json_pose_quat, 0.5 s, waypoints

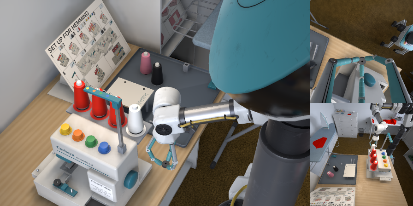R 364 -571 953, 0 -1 -100, 7 100 -1, 19, tips 0 -13 199, 15 9 199, -14 9 199. Base. Camera -46 291 2243, 32 -61 -72, -89 -46 0
{"arm": {"position": [0.364, -0.571, 0.953], "rotation": [0.001, 0.037, 0.999, -0.006], "gripper": 0.019, "thumb": [0.000, -0.013, 0.199], "index": [0.015, 0.009, 0.199], "middle": [-0.014, 0.009, 0.199]}, "base": [0.000, 0.000, 0.000]}

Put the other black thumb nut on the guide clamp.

{"arm": {"position": [0.403, -0.425, 1.022], "rotation": [0.001, -0.160, 0.987, -0.002], "gripper": 0.004, "thumb": [0.001, -0.004, 0.196], "index": [-0.005, -0.002, 0.190], "middle": [0.003, 0.003, 0.193]}}
